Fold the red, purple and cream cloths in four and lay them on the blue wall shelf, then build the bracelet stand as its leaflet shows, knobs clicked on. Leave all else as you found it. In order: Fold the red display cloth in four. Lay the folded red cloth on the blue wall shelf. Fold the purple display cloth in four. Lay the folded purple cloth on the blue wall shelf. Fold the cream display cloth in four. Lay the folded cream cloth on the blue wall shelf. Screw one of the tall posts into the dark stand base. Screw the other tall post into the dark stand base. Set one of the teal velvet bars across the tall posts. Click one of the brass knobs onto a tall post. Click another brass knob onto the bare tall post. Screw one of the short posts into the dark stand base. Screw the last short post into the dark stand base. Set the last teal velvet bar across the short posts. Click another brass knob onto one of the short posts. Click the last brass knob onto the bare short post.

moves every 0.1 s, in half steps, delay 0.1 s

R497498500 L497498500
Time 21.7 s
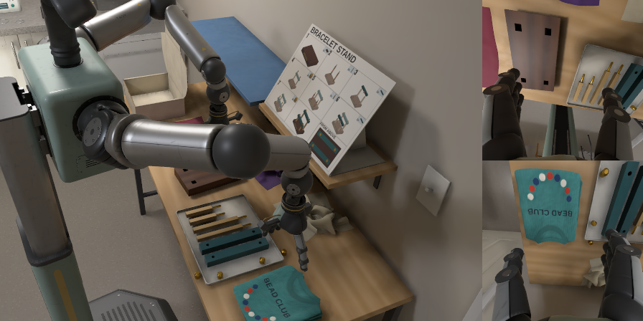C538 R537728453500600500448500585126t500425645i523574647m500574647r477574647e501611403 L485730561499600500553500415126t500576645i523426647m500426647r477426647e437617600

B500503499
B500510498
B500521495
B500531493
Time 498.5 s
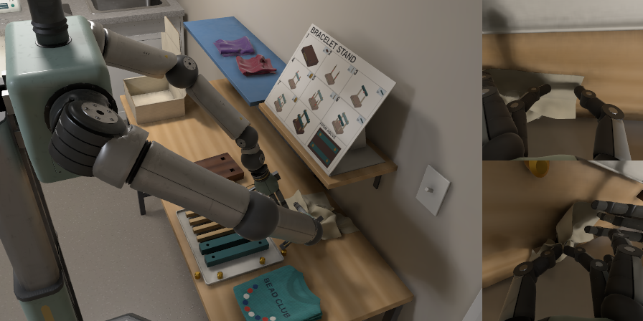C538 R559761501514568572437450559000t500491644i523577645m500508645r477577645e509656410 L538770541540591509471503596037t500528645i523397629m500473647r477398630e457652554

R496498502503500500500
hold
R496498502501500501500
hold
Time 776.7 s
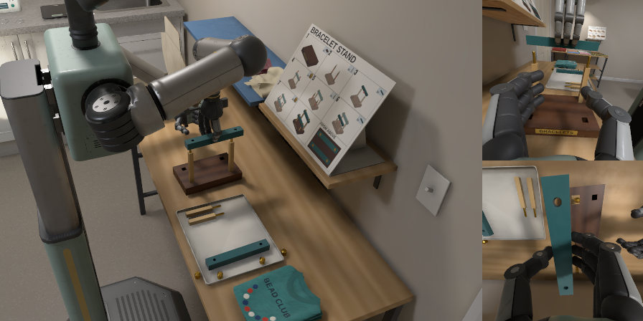C538 R479717566500600500456500590024t500478644i523520647m500520646r477520646e505614504 L462735603546500411411500454059t500539645i523462647m500462647r477463647e373674644

R489502514
R490502513501502499500
R492502514
R493504510
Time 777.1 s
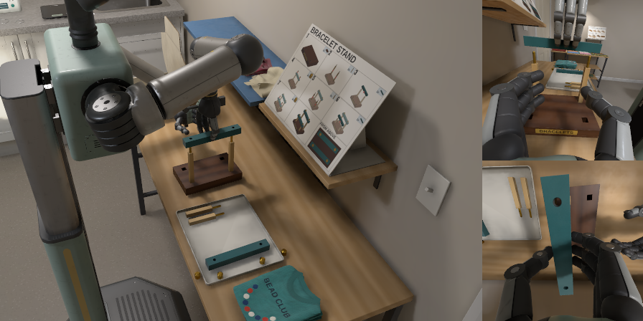C538 R477717570501600500456500590024t500478644i523520647m500520646r477520646e503615507 L462735603546500411411500454059t500539645i523462647m500462647r477463647e373674644

R496506507
R496504504
hold
hold
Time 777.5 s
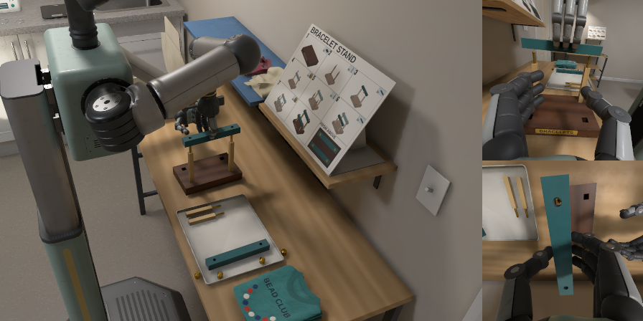C538 R476719573501600500457500590024t500478644i523520647m500520646r477520646e501616510 L462735603546500411411500454059t500539645i523462647m500462647r477463647e373674644

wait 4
R498498496
hold
hold
hold
R498500496t500524490
R498502496
R498502496
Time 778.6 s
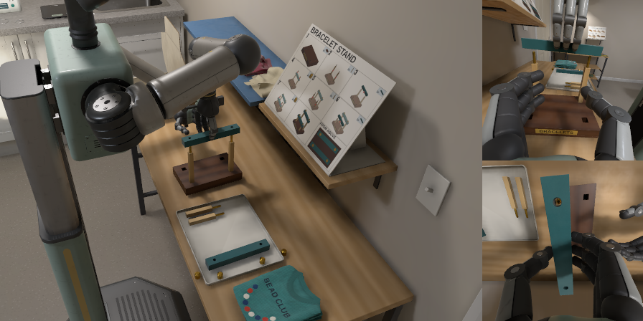C538 R475719573501600500457500590024t500478644i523520647m500520646r477520646e501617510 L462735603546500411411500454059t500539645i523462647m500462647r477463647e373674644

R498502496
R498504496
R500506497
R499506499
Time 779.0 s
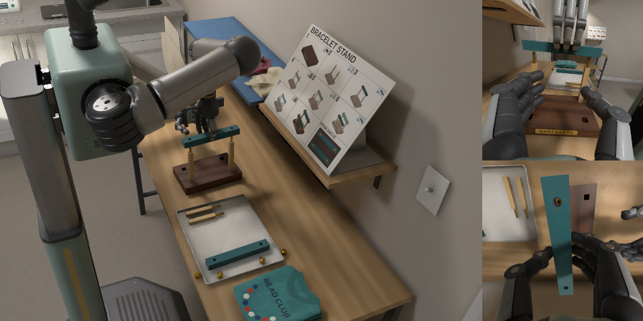C538 R475720572501600500457500590024t500478644i523520647m500520646r477520646e501617510 L462735603546500411411500454059t500539645i523462647m500462647r477462647e373674644

R499504499
R500502497
R498500496
R498500496
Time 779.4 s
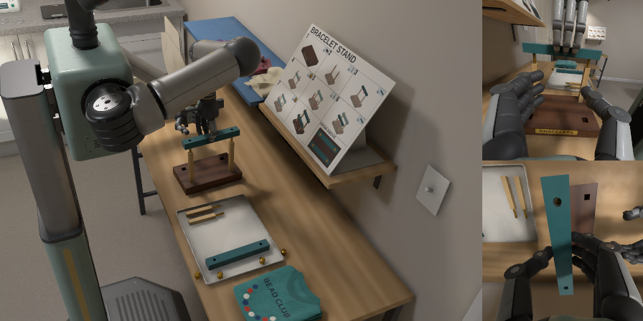C538 R476721572501600500457500590024t500478644i523520647m500520646r477520646e501618510 L462735603546500411411500454059t500539645i523462647m500462647r477463647e373674644

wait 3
R499498499
R499500499
R500502497
R500504497
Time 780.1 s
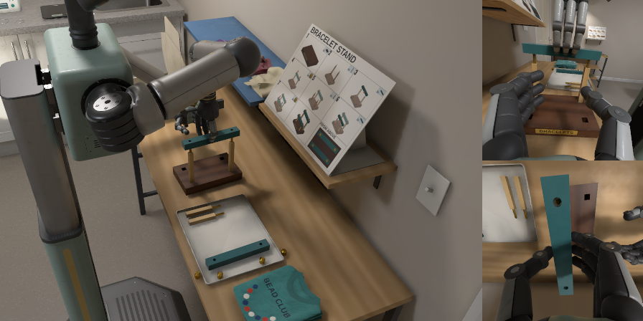C538 R475722572501600500457500590024t500478644i523520647m500520646r477520646e501619510 L462735603546500411411500454059t500539645i523462647m500462647r477463647e373674644

R498506496499500501500
R497510497
R499510499
R500510497
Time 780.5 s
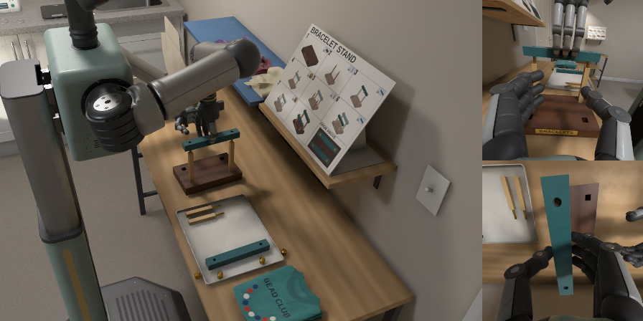C538 R476724572500600500457500590024t500478644i523520647m500520646r477520646e501620511 L462735603546500411411500454059t500539645i523462647m500462647r477463647e373674644

R498510496
R498510496
R498508496
R500504497499500501500
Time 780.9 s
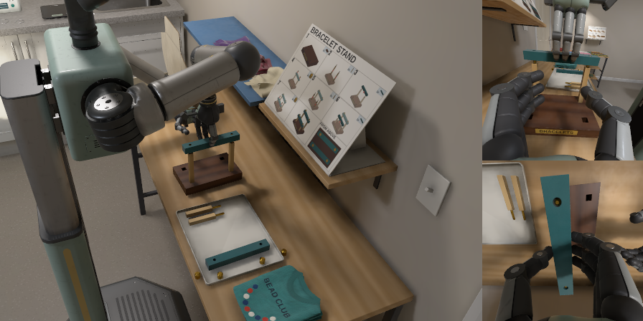C538 R476726572500600500457500590024t500478644i523520647m500520646r477520646e501622511 L462735603546500411411500454059t500539645i523462647m500462647r477462647e373674644

R499502499
hold
R497500497
hold
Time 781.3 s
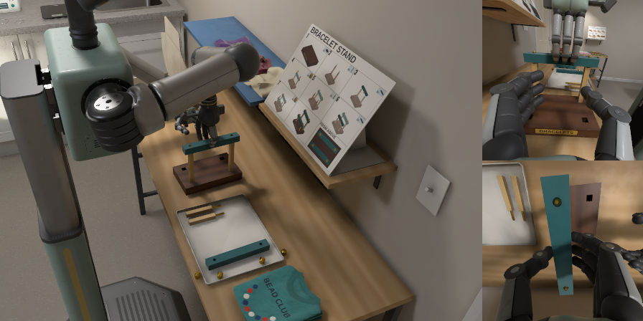C538 R476727573499600499457501590024t500478644i523520647m500520646r477520646e501622512 L462735603546500411411500454059t500539645i523462647m500462647r477463647e373674644

R498498496
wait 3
R500500497
R500502497
R498504496
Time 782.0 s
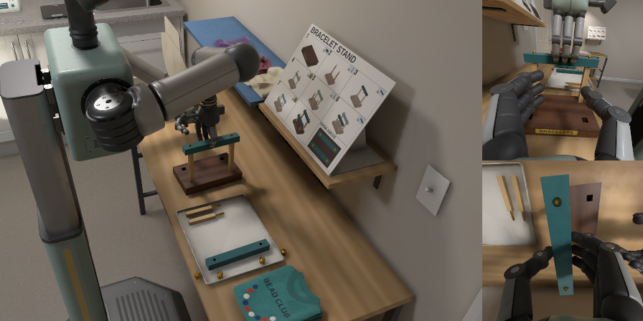C538 R476728572499600499457501590024t500478644i523520647m500520646r477520646e501622511 L462735603546500411411500454059t500539645i523462647m500462647r477463647e373674644

R497502497
Re497496503
hold
hold
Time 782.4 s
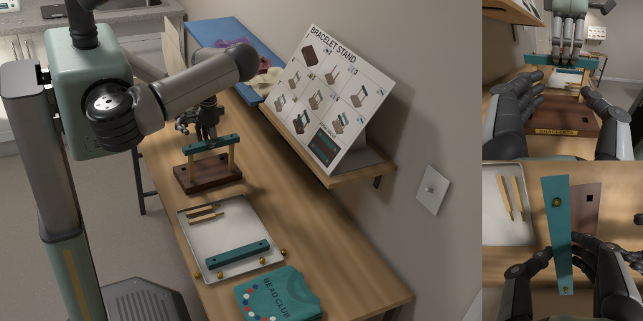C538 R475728572499600499457501590024t500478644i523520647m500520646r477520646e501623512 L462735603546500411411500454059t500539645i523462647m500462647r477462647e373674644

hold
R500500497
R500502497
hold
R498502496
R498504496
hold
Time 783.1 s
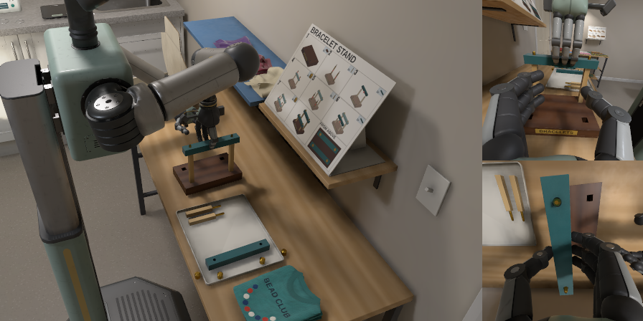C538 R475729572499600499457501590024t500478644i523520647m500520646r477520646e501623512 L462735603546500411411500454059t500539645i523462647m500462647r477463647e373674644

hold
Rt500512496i500492498m500493498r500492498
R498502496t500501500i500499500m500499500r500499500
R498500496t500499500i500501500m500501500r500501500
hold
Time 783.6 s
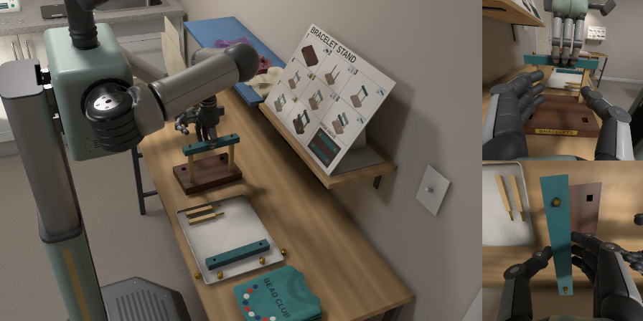C538 R475729572499600499457500590026t500476645i523520647m500520646r477520647e501623512 L462735603546500411411500454059t500539645i523462647m500462647r477462647e373674644

Rt500500499i500501500m500501500r500501500
Ri500501500m500501500r500501500
R500498497t500496500i500506500m500506500r500506500
Rt500491500i500510500m500510500r500510500
Rm500508500r500508500
Rt500495501i500505500
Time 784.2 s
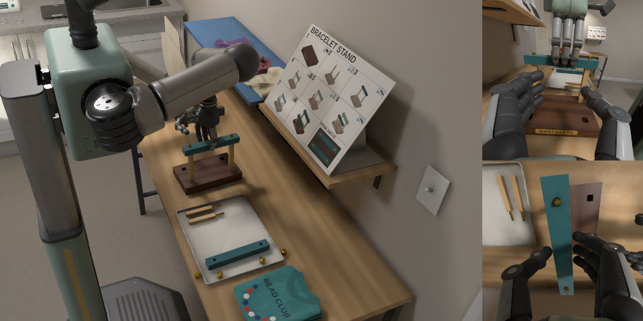C538 R476729572499600499457501590036t500472644i523526647m500526647r477526647e501623512 L462735603546500411411500454059t500539645i523462647m500462647r477463647e373674644

hold
R497492497
R497484497
R498474496
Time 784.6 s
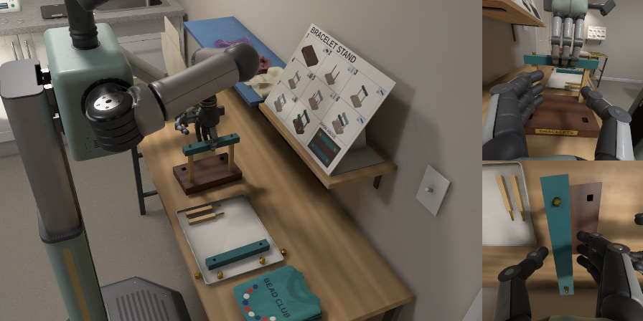C538 R475728572499600499457501590045t500467645i523531647m500531647r477531647e501622512 L462735603546500411411500454059t500539645i523462647m500462647r477463647e373674644

R500464497
R500458497
R500458492501500499500
R508464480
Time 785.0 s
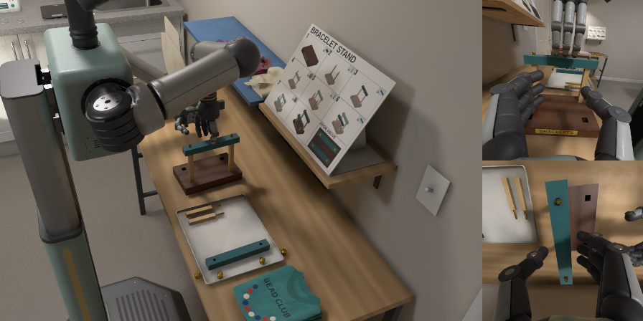C538 R476721572499600499457501590046t500467645i523531647m500531647r477531647e501618510 L462735603546500411411500454059t500539645i523462647m500462647r477463647e373674644

R517470467503500497500
R525476453503500497500e520476458
R531478444e521474451
R529486445500500497500
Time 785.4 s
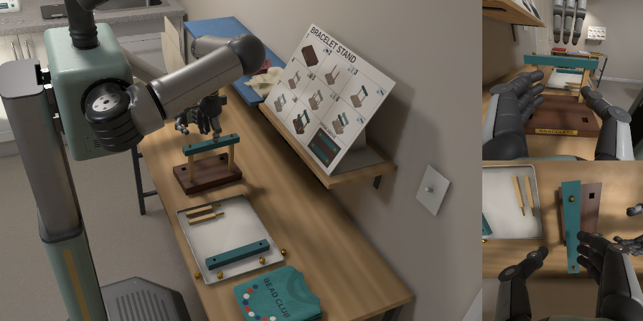C538 R479715566502600501457500590046t500467645i523531647m500531647r477531647e505613503 L462735603546500411411500454059t500539645i523462647m500462647r477463647e373674644

R527492451
R517496464
R511498477501500499500
R505498489
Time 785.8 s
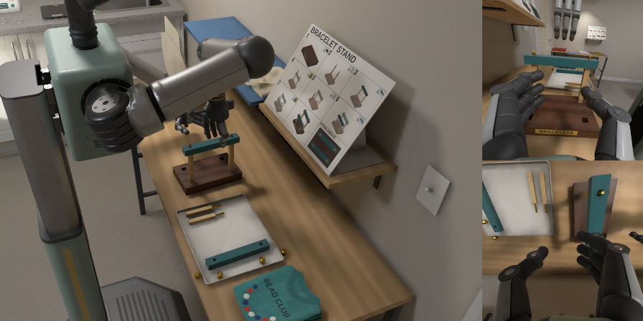C538 R485713557503600501457500590046t500467645i523531647m500531647r477531647e509610494 L462735603546500411411500454059t500539645i523462647m500462647r477463647e373674644

R501498493
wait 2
Rr500501500
Rt500494502i500510502m500506502r500510502
Rt500480504i500531501m500520504r500531502
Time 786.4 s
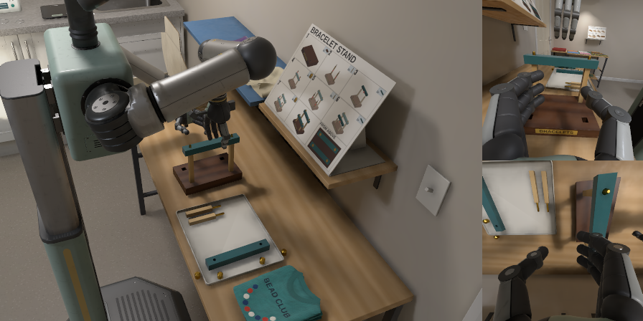C538 R486713555504600502457500590046t500467645i523531647m500531647r477531647e510610492 L462735603546500411411500454059t500539645i523462647m500462647r477463647e373674644

Rt500466502i500553494m500534502r500551494
Rt500467499i500559481m500535498r500557482
Rt500473496i500539483m500524496r500535486
Ri500520487r500517490
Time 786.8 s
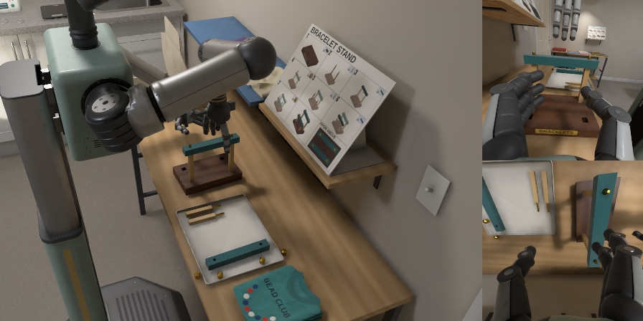C538 R486713555503600502457500590104t500440649i523581643m500562650r477580644e510610492 L462735603546500411411500454059t500539645i523462647m500462647r477463647e373674644

Ri500508493r500509494
Rr500507494
Rt500500499m500499500r500506495
R501498493t500504500m500495500r500502498
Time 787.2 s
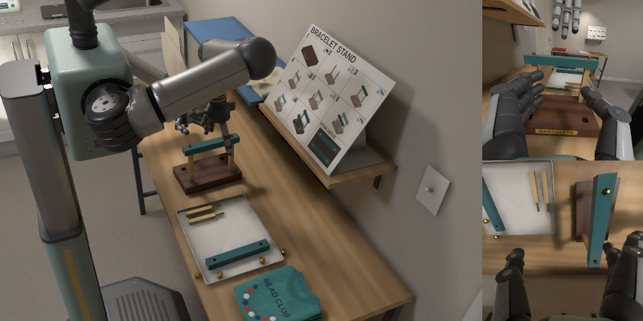C538 R486713555503600502457500590126t500425646i523599632m500573647r477601631e510610492 L462735603546500411411500454059t500539645i523462647m500462647r477463647e373674644

R505500486t500508500m500492500
R513500474t500510499m500490499
R519500463501502499500t500510499m500490499
R527502451t500508499m500490499
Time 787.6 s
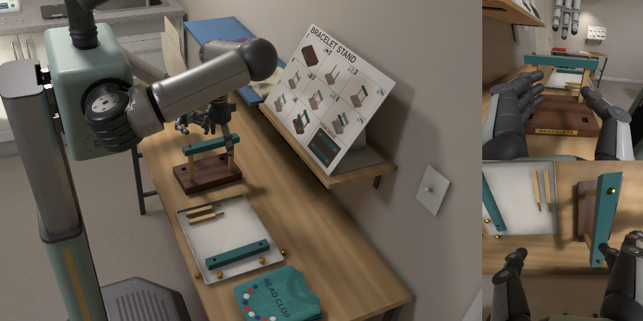C538 R487713553504600502457500590114t500433646i523598633m500565647r477600631e511610489 L462735603546500411411500454059t500539645i523462647m500462647r477463647e373674644

R532504442501502499500t500507500m500490500
R533506438500502497500t500506500m500490500
R533508438501502496500t500507500m500489501e511498444
R534510441t500507499m500488500
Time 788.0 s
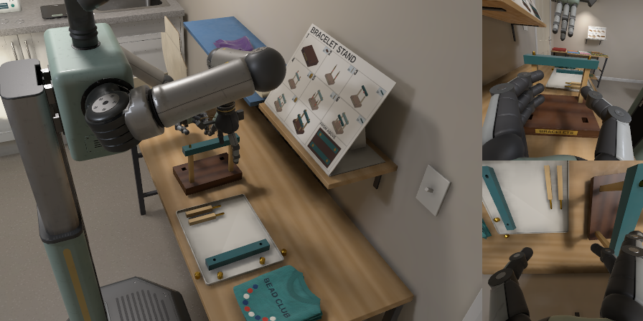C538 R494714542505600502458500591092t500442645i523598633m500552646r477600631e514611478 L462735603546500411411500454059t500539645i523462647m500462647r477463647e373674644

R534512444t500508500m500488500
R534514444501502499500t500508500m500488500
R536514444501502496500t500509500m500489500
R534514447t500509500m500489500
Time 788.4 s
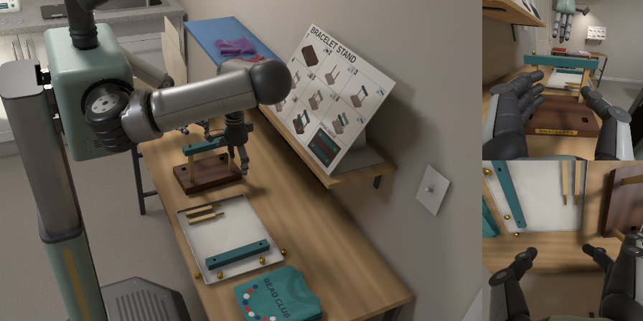C538 R502717530507600503459500591071t500450645i523598633m500538647r477600631e517612464 L462735603546500411411500454059t500539645i523462647m500462647r477462647e373674644

R534516447501502496500t500509500m500488500e503508445
R534516447t500509500m500495500e500508445
R537516447t500510500m500495500e498512446
R538520448501500499500t500511500e497514445
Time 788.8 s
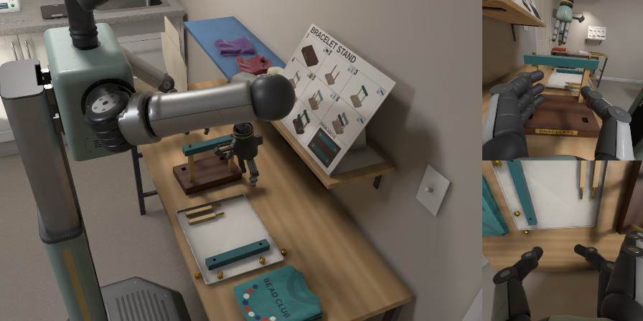C538 R510721518510599504460500592049t500459645i523598633m500526647r477601631e517614452 L462735603546500411411500454059t500539645i523462647m500462647r477463647e373674644

R541524445503500497500t500512500
R541526445t500502499m500496499r500502498
R541528448503502497500t500510497i500502498m500483495r500499500
R541532451t500503500i500504496m500500501r500502498
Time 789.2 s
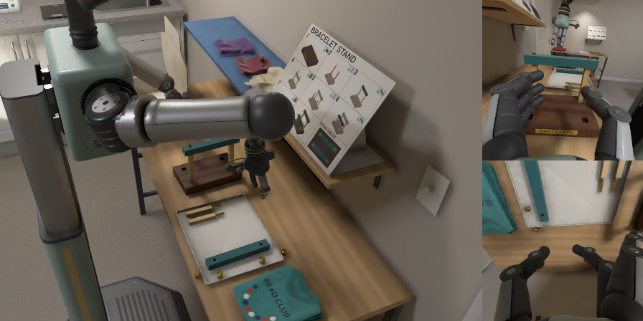C538 R520726507511599505460500592035t500470645i523598633m500523647r477601631e516618439 L462735603546500411411500454059t500539645i523462647m500462647r477463647e373674644

R540534452500500497500t500504500m500504501e493542455
R540536452500500497500t500502501r500503498
R537536455503500497500r500503497
R536538459r500503497
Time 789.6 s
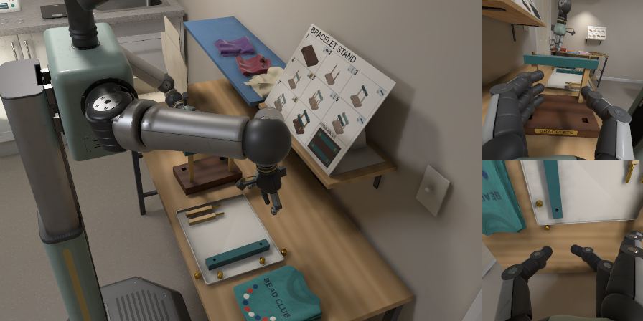C538 R529734497513599506461500592029t500474645i523597634m500521646r477599632e514625429 L462735603546500411411500454059t500539645i523462647m500462647r477462647e373674644

R532542467501500496500e492530476
R529544472e494540480
R523546475501502499500
R521550481
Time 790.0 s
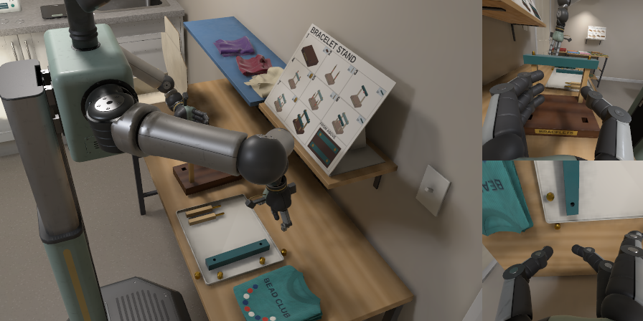C538 R536743489515599506461500592029t500475645i523597634m500523646r477602629e512632423 L462735602546500411411500454059t500539645i523462647m500462647r477462647e373674644

R518556484
R514550488
R508542491
R504528496
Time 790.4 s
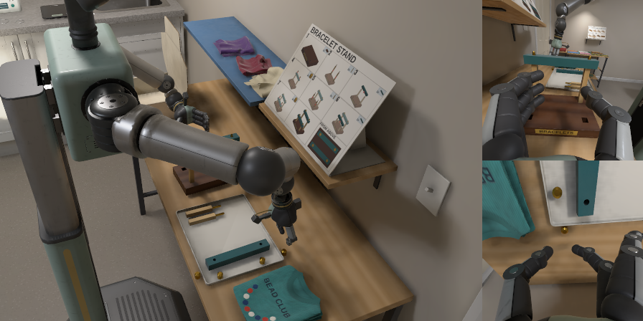C538 R541755486515599507462500593029t500475645i523597634m500523646r477602629e512639423 L462735602546500411411500454059t500539645i523462647m500462647r477463647e373674644

R500516497
R499506499
hold
hold
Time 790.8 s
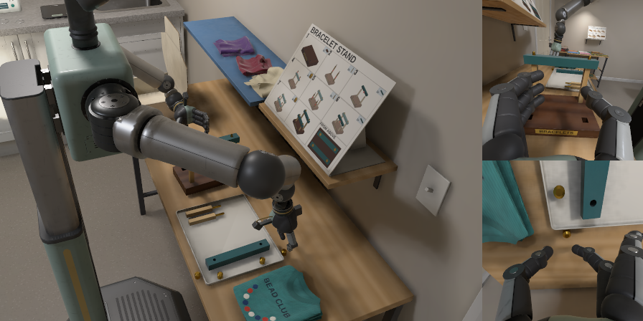C538 R541759485516599507462500593029t500475645i523597634m500523646r477602629e513641424 L462735602546500411411500454059t500539645i523462647m500462647r477463647e373674644

hold
hold
R500498500
R499498501
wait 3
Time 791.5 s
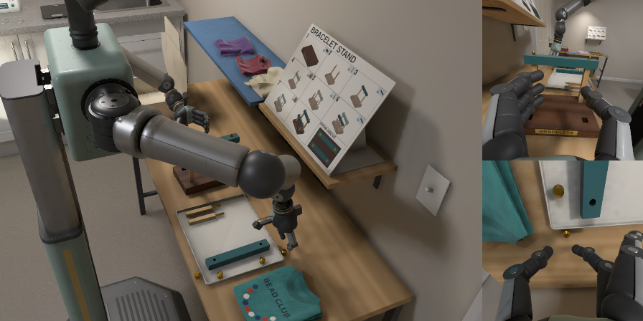C538 R542759485516599507462500593029t500475645i523597634m500523646r477602629e513641424 L462735603546500411411500454059t500539645i523462647m500462647r477463647e373674644

R499500499
R499502499
R497506500
R497510500501498499500
R499516501503498500500
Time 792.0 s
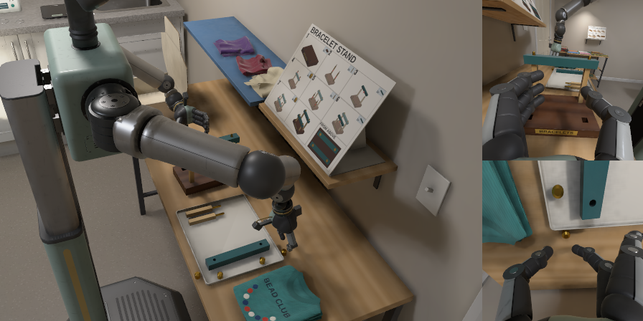C538 R541760486516599507462500592029t500475645i523597634m500523646r477602629e513642424 L462735602546500411411500454059t500539645i523462647m500462647r477463647e373674644

R499518501
R497518503e505508513
R496518502503500500500e503506508
R496520502
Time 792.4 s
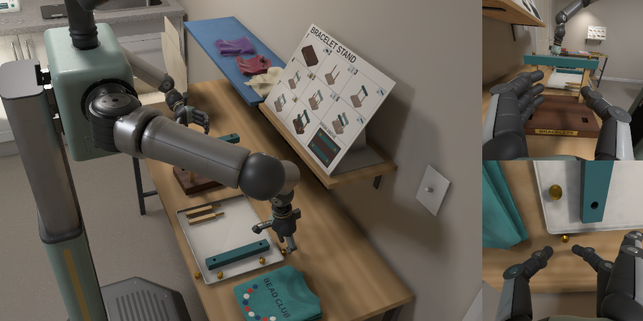C538 R541764486516598508461498592029t500475645i523597634m500523646r477602629e513644425 L462735602546500411411500454059t500539645i523462647m500462647r477462647e373674644

R496520502501500501500
R497518503503500500500
R499518501503500500500e497520500
R497516500e497520500
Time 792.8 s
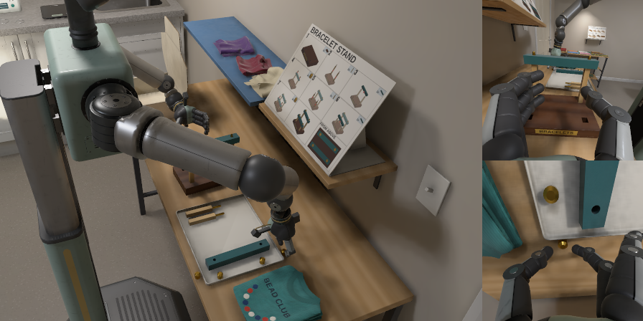C538 R541769487515598510461497592029t500475645i523597634m500523646r477602629e513646426 L462735603546500411411500454059t500539645i523462647m500462647r477463647e373674644

R497512500501498501500e497518500
R499508501e499514501
hold
R497500500
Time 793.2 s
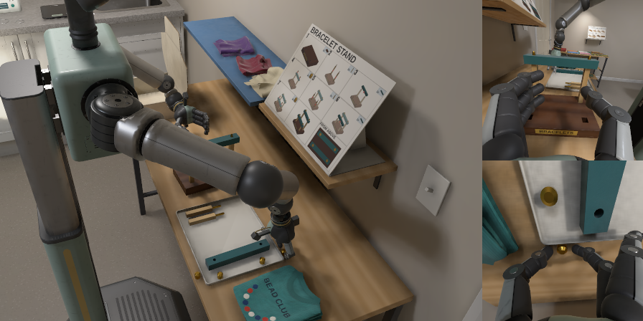C538 R541772487514598511461496592029t500475645i523597634m500523646r477602629e513650426 L462735602546500411411500454059t500539645i523462647m500462647r477463647e373674644

hold
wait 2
R500500497
R500502497
R499504499
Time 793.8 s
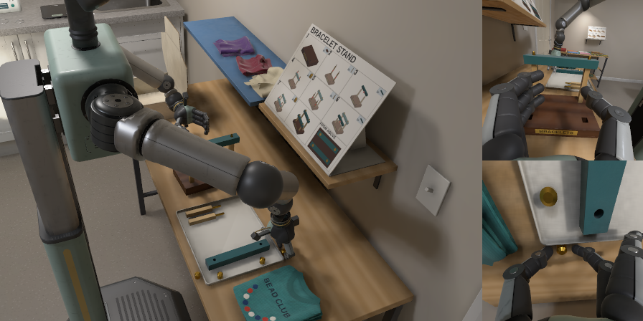C538 R541772487514598511461496592029t500475645i523597634m500523646r477602629e513650426 L462735603546500411411500454059t500539645i523462647m500462647r477463647e373674644

R499504499
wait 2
Rt500501500m500499500
Rt500505500m500495500
hold
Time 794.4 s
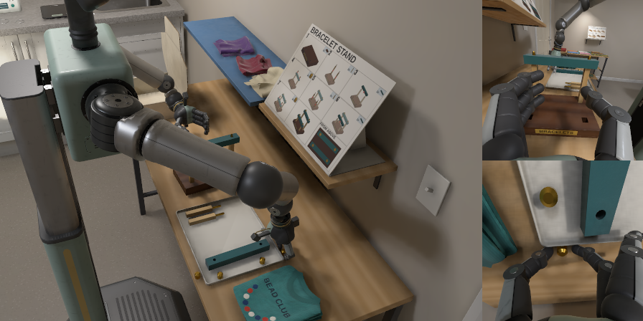C538 R541773487514598511461496592028t500476645i523597634m500522646r477602629e513650426 L462735603546500411411500454059t500539645i523462647m500462647r477463647e373674644

Rt500505500m500495500
Rt500505500m500495500
Rt500505500m500495500
Rt500505500m500495500
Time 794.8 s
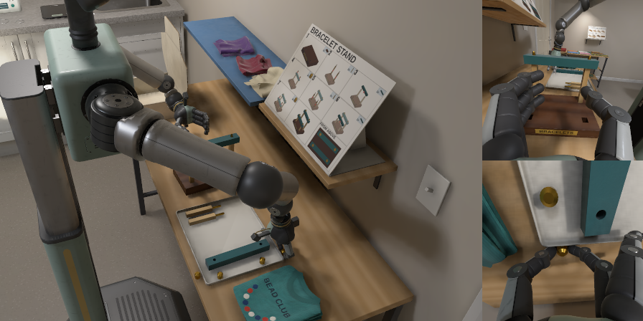C538 R541773487514598511461496592017t500481645i523597634m500516647r477602629e513650426 L462735602546500411411500454059t500539645i523462647m500462647r477462647e373674644

Rt500501500m500499500
Rt500511495i500503497m500482492r500497503
Rt500522489i500501499m500467481r500494505
Rt500529483i500497502m500458471r500494505
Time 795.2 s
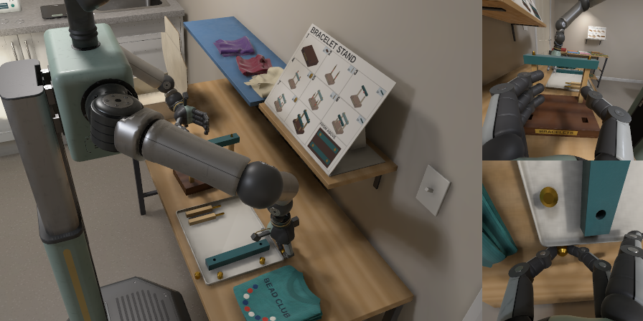C538 R541773487514598511461496592012t500484645i523597634m500514646r477601630e513650426 L462735602546500411411500454059t500539645i523462647m500462647r477463647e373674644

Rt500523488i500495504m500466479r500494505
Rt500517492i500494504m500474486r500494505
Rt500511496m500481491r500493505
Ri500498501r500493505
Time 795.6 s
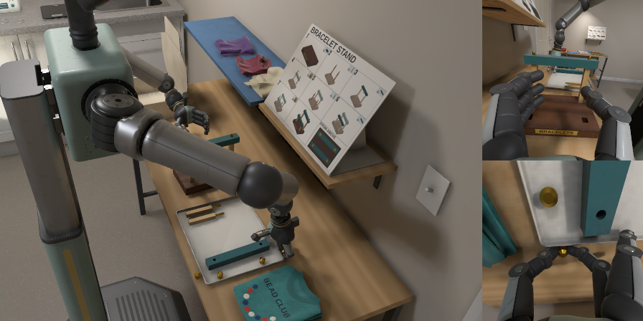C538 R541773487514598511461496592011t500485644i523589640m500513646r477594636e513651426 L462735602546500411411500454059t500539645i523462647m500462647r477462647e373674644

Ri500496502
Ri500495503r500495503
Rt500512495r500498501
Ri500496502r500498501
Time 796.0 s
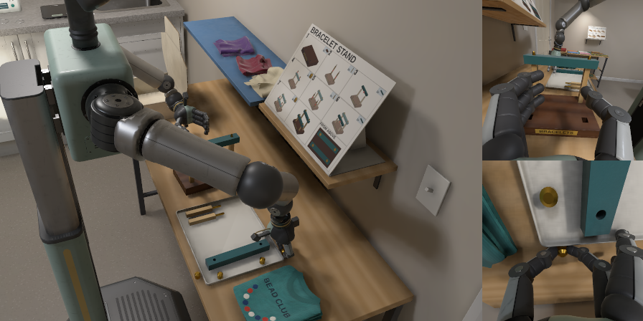C538 R541773487514598511461496592012t500484644i523585642m500513646r477587641e513650426 L462735603546500411411500454059t500539645i523462647m500462647r477463647e373674644

Ri500498501r500498501
hold
Ri500498501r500497501
hold
Rr500497501
R499496499r500496502
R499494499r500495502
R499488499
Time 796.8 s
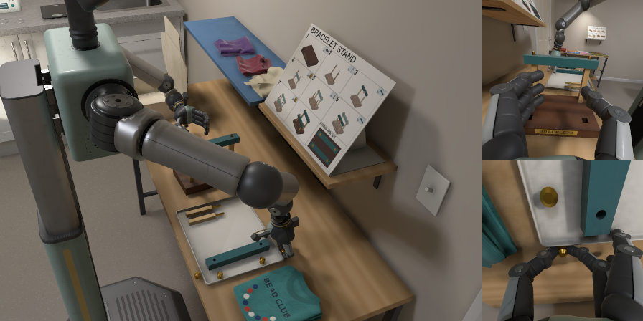C538 R541773487514598511461496592012t500484644i523581644m500513646r477581643e513650426 L462735603546500411411500454059t500539645i523462647m500462647r477463647e373674644

R499484499
R499478499
R499476499
R499474499
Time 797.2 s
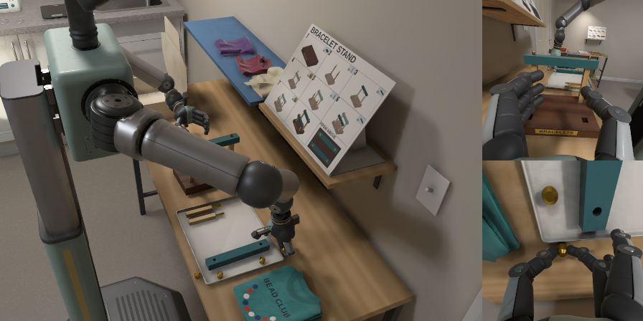C538 R541769487514598511461496592012t500484644i523581644m500513646r477577645e512649425 L462735602546500411411500454059t500539645i523462647m500462647r477463647e373674644

R499474499
R499476499
R499482499
R499488499
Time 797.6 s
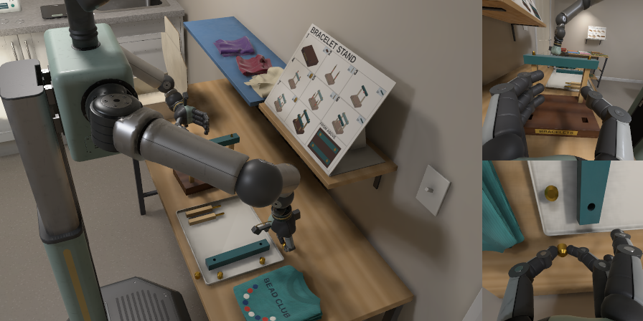C538 R541764487514598511461496592012t500484644i523581644m500513646r477577645e512646423 L462735602546500411411500454059t500539645i523462647m500462647r477463647e373674644

R499492499
hold
hold
hold
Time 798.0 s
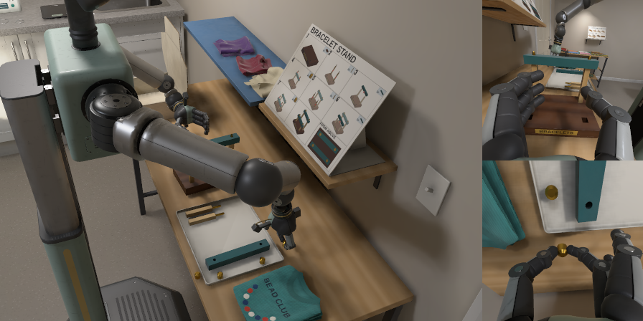C538 R541763487514598511461496592012t500484644i523581644m500513646r477577645e512646422 L462735602546500411411500454059t500539645i523462647m500462647r477463647e373674644

R496492502
R493484504
R488472510
R482462516
R477448525e506476508
